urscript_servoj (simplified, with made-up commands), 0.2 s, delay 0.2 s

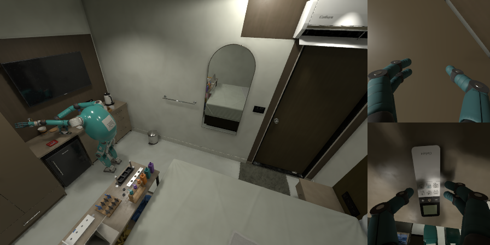R joints 110 13 -89 62 96 -76 158, 502 109 36, -1 -1 -100, 5 -100 1, 61, tips 0 -39 145, 12 39 146, -12 39 146. L joints 86 -16 66 87 44 19 -62, 674 442 352, 51 82 25, 70 -22 -68, 69, tips 0 44 145, 12 -42 147, -12 -42 146. Torso joints 431. Base. Camera -1501 1485 1414, 12 -81 -57, -99 -16 2
right: servoj([1.9178, 0.2258, -1.5613, 1.0734, 1.6725, -1.3306, 2.7561])
right: rq_move(131)
right: set_thumb([0.000, -0.039, 0.145])
right: set_index([0.012, 0.039, 0.146])
right: set_middle([-0.012, 0.039, 0.146])
left: servoj([1.5087, -0.2872, 1.1577, 1.5135, 0.7616, 0.3371, -1.0769])
left: rq_move(115)
left: set_thumb([0.000, 0.044, 0.145])
left: set_index([0.012, -0.042, 0.147])
left: set_middle([-0.012, -0.042, 0.146])
set_torso([0.431])
set_base([0.000, 0.000, 0.0000])

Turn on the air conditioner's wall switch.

right: servoj([2.0021, 0.3959, -1.5298, 1.2974, 1.6657, -1.3441, 2.8000])
right: rq_move(114)
right: set_thumb([0.000, -0.044, 0.145])
right: set_index([0.012, 0.043, 0.146])
right: set_middle([-0.012, 0.043, 0.146])
left: servoj([1.5017, -0.2873, 1.1538, 1.5104, 0.7604, 0.3406, -1.0724])
left: rq_move(114)
left: set_index([0.012, -0.043, 0.147])
left: set_middle([-0.012, -0.043, 0.146])
set_torso([0.432])
set_base([0.000, 0.000, 0.0001])
